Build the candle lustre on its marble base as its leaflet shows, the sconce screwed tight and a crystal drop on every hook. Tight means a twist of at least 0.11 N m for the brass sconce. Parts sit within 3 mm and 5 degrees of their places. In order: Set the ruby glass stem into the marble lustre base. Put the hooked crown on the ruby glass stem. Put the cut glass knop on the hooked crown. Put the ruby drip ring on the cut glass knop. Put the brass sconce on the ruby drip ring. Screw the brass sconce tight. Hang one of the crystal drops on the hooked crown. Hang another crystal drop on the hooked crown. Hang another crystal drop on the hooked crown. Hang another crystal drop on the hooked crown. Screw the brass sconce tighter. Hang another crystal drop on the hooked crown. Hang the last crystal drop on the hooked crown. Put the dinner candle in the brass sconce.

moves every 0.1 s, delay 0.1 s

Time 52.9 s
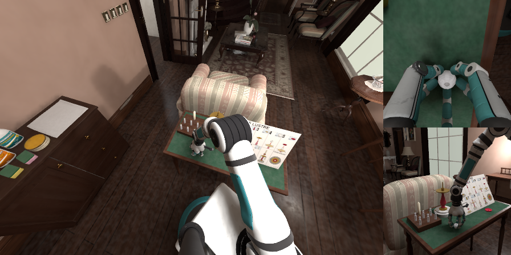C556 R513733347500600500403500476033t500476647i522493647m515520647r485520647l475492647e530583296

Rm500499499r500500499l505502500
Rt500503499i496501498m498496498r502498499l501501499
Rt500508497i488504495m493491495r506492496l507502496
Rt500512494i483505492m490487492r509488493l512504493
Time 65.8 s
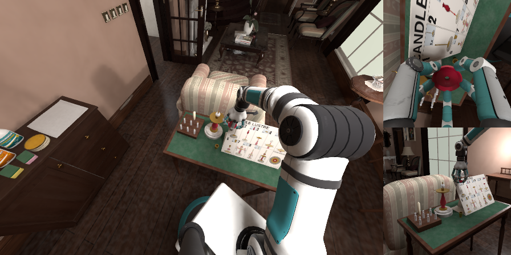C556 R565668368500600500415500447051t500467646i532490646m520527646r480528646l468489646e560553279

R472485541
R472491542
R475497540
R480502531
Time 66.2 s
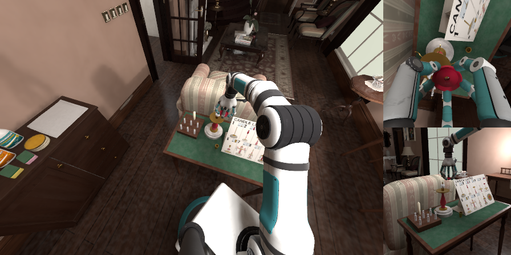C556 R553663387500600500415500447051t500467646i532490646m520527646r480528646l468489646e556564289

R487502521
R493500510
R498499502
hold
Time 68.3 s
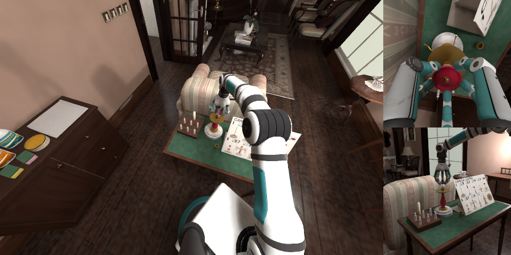C556 R548672395500600500415500447051t500467646i532490646m520527646r480528646l468490646e553577298

hold
R501499498t500510496i486504495m492488495r508487495l512505495
Rt500504499i495501499m497496499r503495499l504502499
Rt500499500i501500500m501500500r500501500l499500500
hold
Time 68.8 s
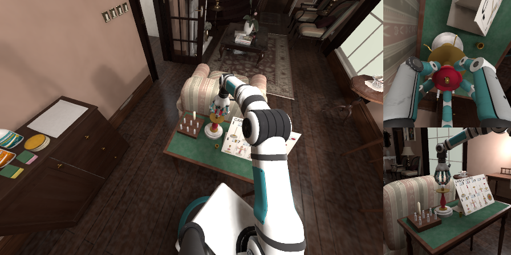C556 R548672395500600500415500447053t500466647i533489647m520528647r479529647l467489646e553577298

Rt500499500m500500499r500500499
Rt500499500i501499500m500500499l499500500
Rt500497500i503499500m502502500r498502500l498499500
Rt500493500i506498500m504505500r496505500l493497500
Rm504506500r495506500
Rm503504500r497503500l496499500
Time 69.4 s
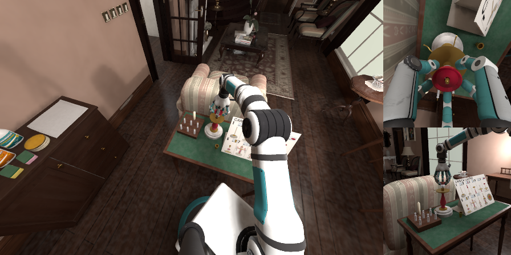C556 R548672395500600500415500447060t500462647i536488647m522531646r477532647l464488646e553577298

Rt500498500m501501500r499500500
hold
Rr501499500
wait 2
R499487497
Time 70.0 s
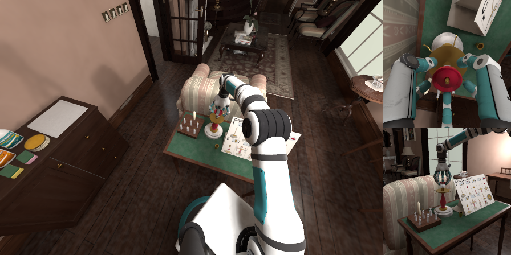C556 R548672395500600500415500447068t500458647i540487647m525534646r475534647l460487646e553577298

R498476493
R494475481500499500500
R489484469
R485498460500499500500
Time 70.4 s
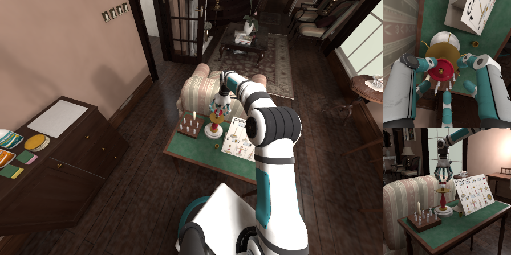C556 R546664390500600500416500446068t500458647i540487647m525534646r475534647l460487646e552571294

R484513455499498500500
R486526457499497500500
R489535462
R492540467500498500500
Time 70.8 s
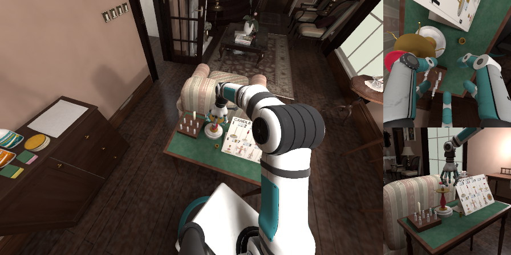C556 R540672372500600500417500444068t500458647i540487647m525534646r475534647l460487646e550559285

R495543470500497500500
R499546475
R504548479500498501500
R510548484500498501500
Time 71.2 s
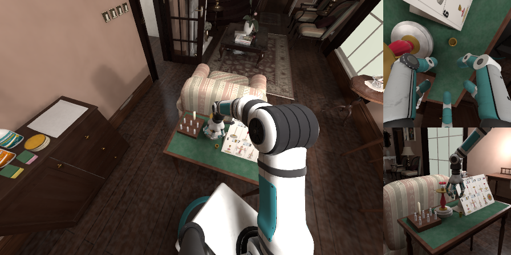C556 R539692361500600500419500441068t500458647i540487647m525534646r475534647l460487646e548560285

R515548488500498500500
R519547492
R521544495500498500500
R518534498
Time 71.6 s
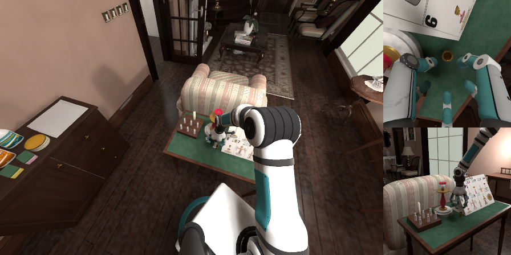C556 R546713356500600499421499439068t500458647i540487647m525534646r475534647l460487646e550569293

R513522500
R507510499
hold
hold
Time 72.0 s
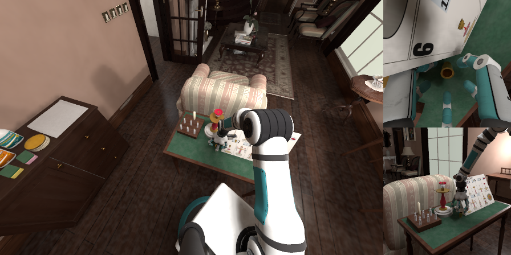C556 R550722357500600499421499438068t500458647i540487647m525534646r475534647l460487646e553576297

hold
R500508499t500504500i496501500m498498500r502497500l503501500
R500517499t500505500i495501500m497497500r503496500l504501500
R500519498t500505500i495501500m498497500r503496500
R500514498t500505500i495502500m498497500r503496500l504501500
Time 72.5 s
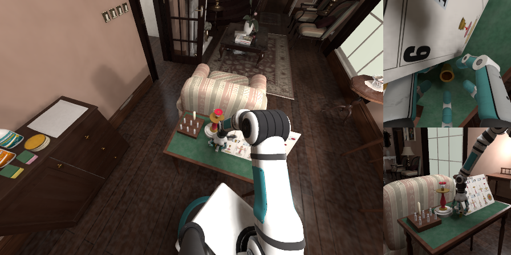C556 R550726357500600499421499438063t500461647i537488647m523533646r477532647l462488646e553579299

R500507499t500505500i495502500m498497500r503496500l504501500
Rt500505500i495502500m498497500r503496500l504501500
Rt500505500i495502500m498497500r503496500l504501500
Rt500505500i495502500m498497500r503496500l504501500
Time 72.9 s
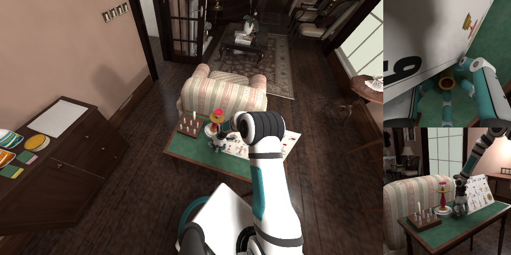C556 R550730357500600499421499438052t500467647i531490647m521529646r480527647l466489646e553582300

Rt500505500i495502500m498497500r503496500l504501500
Rt500505500i495501500m498497500r503496500l504501500
Rt500505500i495501500m498497500r503496500l504501500
Rt500505500i495502500m498497501r503496500l504501501
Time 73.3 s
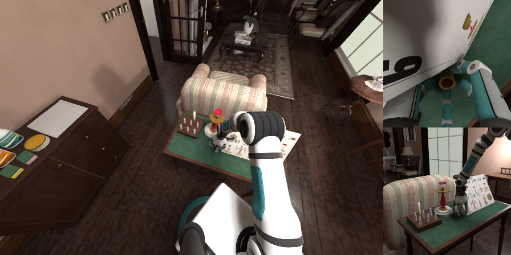C556 R550730357500600499421499438042t500473647i526492647m519526646r483523647l471490646e553582300

Rt500505500i495502500m498497501r503496500l504502501
Rt500505500i495502500m497496500r503496500l504502500
Rt500505500i494502500m496495500r503496500l506502500
Rt500505500i497501500m497495500r503495500l506502500
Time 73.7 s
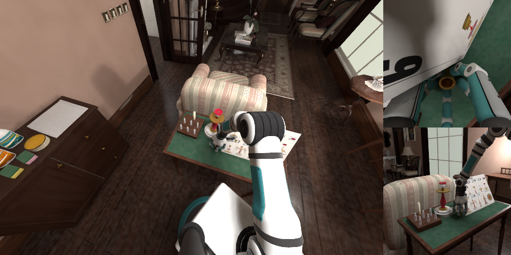C556 R550730357500600499421499438031t500480647i520494647m516522647r487518647l475492647e553582300

Rt500500499i499500499m497495499r500499499l506502499
Rm496495500l506502500
Rt500500499m497495500l501500500
Ri497501499m499499500r502498499l502501499
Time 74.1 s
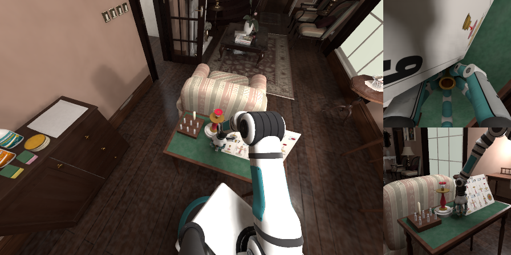C556 R550730357500600499421499438025t500480647i520494647m513517647r487518647l480494647e553582300

R499497498t500505498i491503496m496495496r505494497l508502495
R496487498t500509496i487504494m494492494r508490495l513504493
R492475497m494492494
R490464498
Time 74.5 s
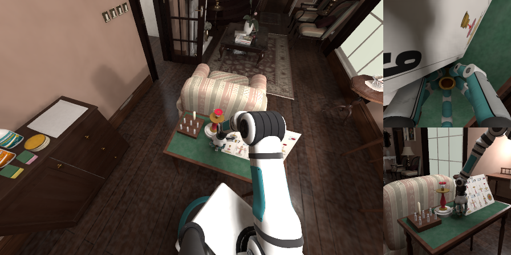C556 R550728356500600499421499438023t500481646i519494647m512516647r488516646l481494647e553581299

R491457500i488504493m493491494r507491494
R496451506t500508496i486504493m492490494r508490494l513504493
R500449511t500510495i485505492m492489493r509488493l515504492
R502449514i484505491m491488492r509488492l516504491
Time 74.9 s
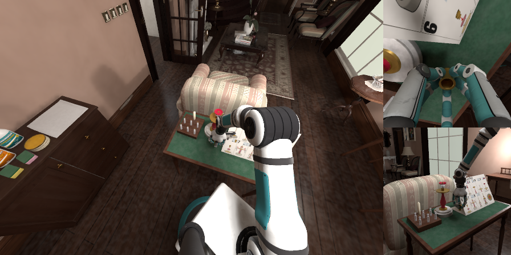C556 R546711357500600500421500438022t500482646i518494647m512516646r488516646l481494647e551569293

R502449515500501500500
R502449517
R502450518
R502452520
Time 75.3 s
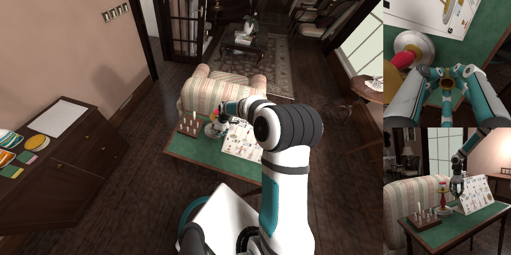C556 R547689364500600500421500439022t500482646i518494647m511515646r488516646l482494646e552560286

R501453523
R501456528
R501460532
R501469537
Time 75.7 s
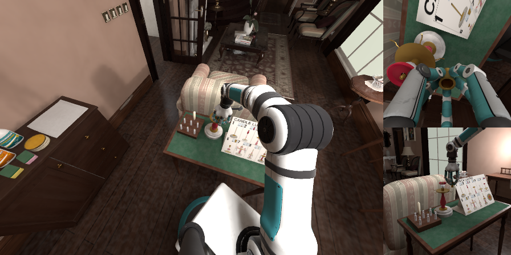C556 R548669375500600500421500439022t500482646i518494647m511515646r488516646l482494646e553559285

R501479540
R501491534501499500500
R500499524
R500500511
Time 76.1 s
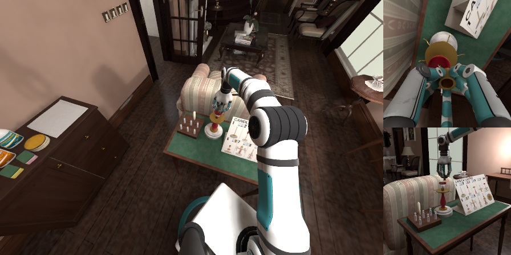C556 R548660392500600500421500438022t500482646i518494647m511515646r488516646l482494646e553570293

hold
hold
hold
R500503499
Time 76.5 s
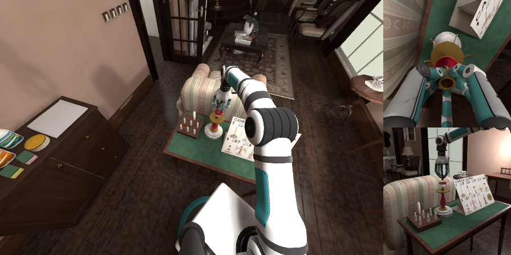C556 R548660395500600500421500438022t500482646i518494647m511515646r488516646l482494646e553573295

R500508499i485506492r510489493l516503492
R500508499
R500506498
R500505498
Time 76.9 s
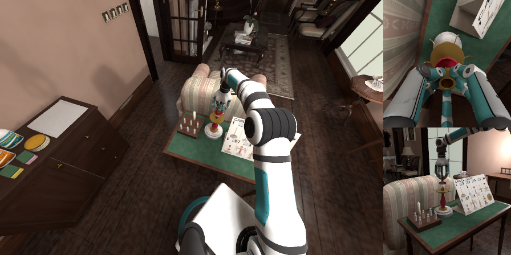C556 R548663395500600500421500438022t500482646i518494647m511516646r488516646l482494646e553574296

R500505498
hold
hold
R500500498500508500500
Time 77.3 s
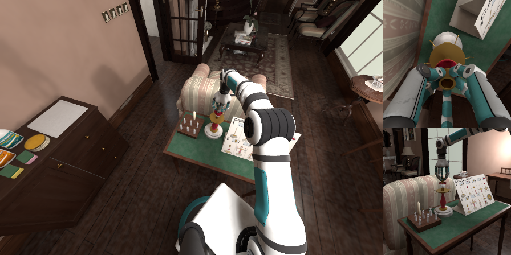C556 R548665395500600500421500438022t500482646i518494647m511516646r488516646l482494647e553575296

R500500498500518500500
R500500498500532500500
R500500498500544500500
R500500499500550500500
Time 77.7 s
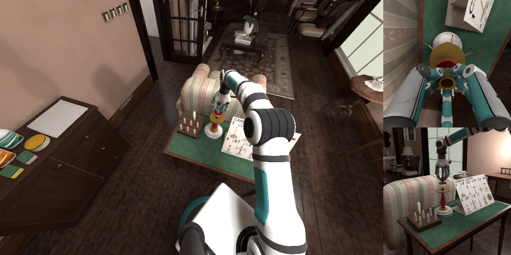C556 R548665395500600500408500461022t500482646i518494647m512515646r488516646l482494647e553575296

R500500499500552500500
R500500499500552500500
R500500499500552500500
R500499499500552500500
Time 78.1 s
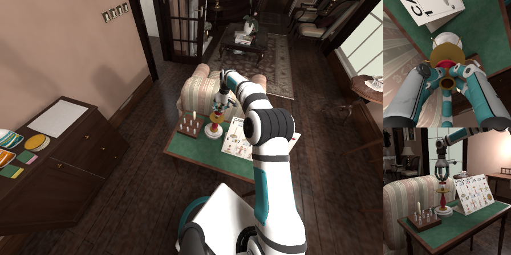C556 R548665395500600500406500535022t500482646i518494647m512515646r488516646l482494646e553575297

R500499499500552500500
R500500499500552500500
R500499499501552500500
R500499499501552500500
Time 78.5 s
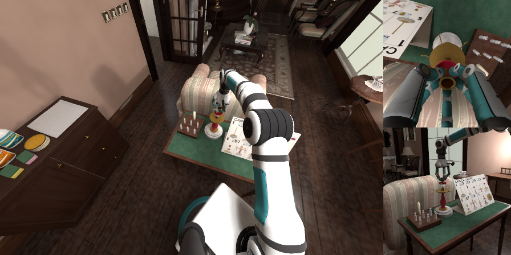C556 R548665395500600499458501591022t500482646i518494647m512515646r488516646l482494647e553575297

R500499499500552500500
R500499499500551500500
R501499499500551500500
R501499499501552500500
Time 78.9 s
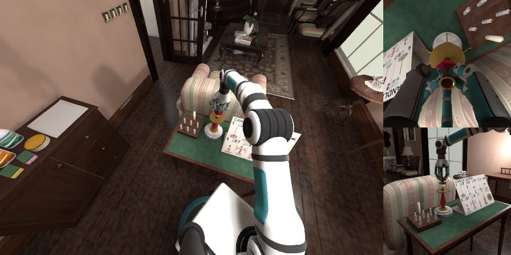C556 R548665395500600499534501594022t500482646i518494647m512515646r488516646l482494647e553575297

R501499499501552500500
R501499499500552500500
R501499499500551500500
R501499499501551500500
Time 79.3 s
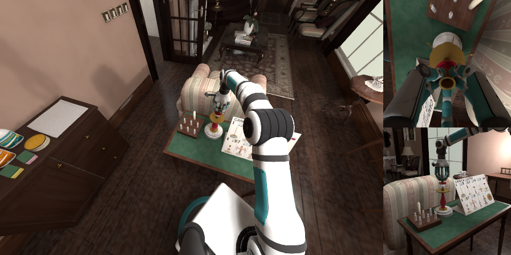C556 R548665395500600499590501543022t500482646i518494647m512515646r488516646l482494647e553575297

R501499498501551500500i484506491r509490493l516502491
R501499498500552500500
R501499499500552500500
R501499498500551500500
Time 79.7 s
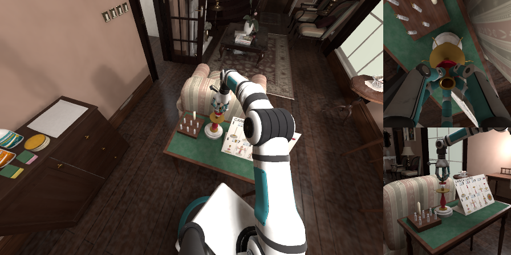C556 R548665395499600500595500468022t500482646i518494647m512515646r488516646l482494647e553575296

R501499498500551500500
R501499498500551500500
R500499498500540499500
R500499498500526499500
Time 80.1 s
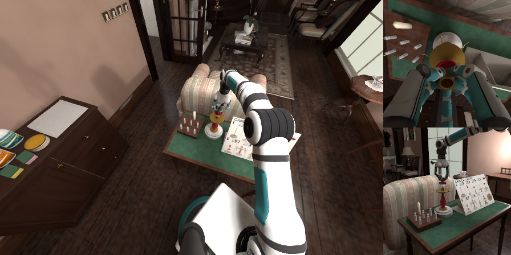C556 R548665395499600500546500411022t500482646i518494647m511515646r488516646l482494646e553575296

R500499498500514500500
hold
hold
Rt500509495i487505493m493490493r508492495l514502493
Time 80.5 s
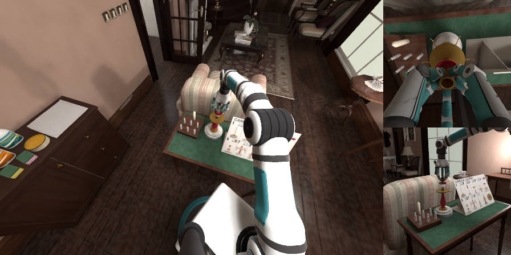C556 R548665395500600500522500402022t500482646i518494647m511515646r488516646l482494646e553575296

Rt500504498i494502497m497496497r503496498l506501497
Rt500499500i500499500m500501500r499500500l499500500
Ri501500500
Rt500499500m500501500r500501500
Ri501500500m501501500l500500499
Rt500498500i502500500m502502500r499502500l498499500
Rt500496500i504499500m502503500r498504500l496498500
hold
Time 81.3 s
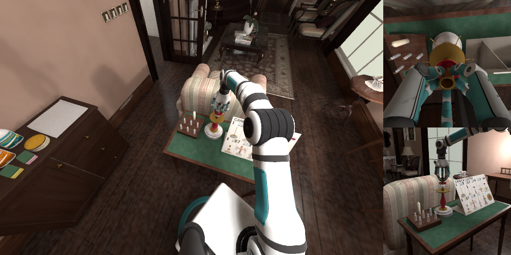C556 R548665395500600500522500402028t500479647i521493647m513518646r486518647l479493647e553575296

Rt500497500r499502500l498499500
Rl499500500
R500499499500494500500
R500499499500485500500
